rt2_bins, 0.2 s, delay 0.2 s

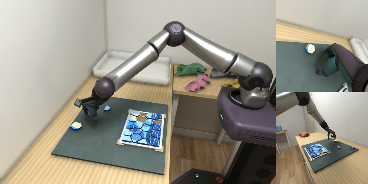R 708 83 67, -3 1 -100, 80 -60 -3, 36, tips 14 12 125, 15 82 125, 6 43 74, -9 40 66, -21 39 60. Base. Camera 401 736 659, 12 -84 -53, -98 -18 5

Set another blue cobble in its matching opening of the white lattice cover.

0 135 130 123 127 128 136 159 128 128 128 128 128 128 128 128 128 128 128 128 128 128 128 128 128 128
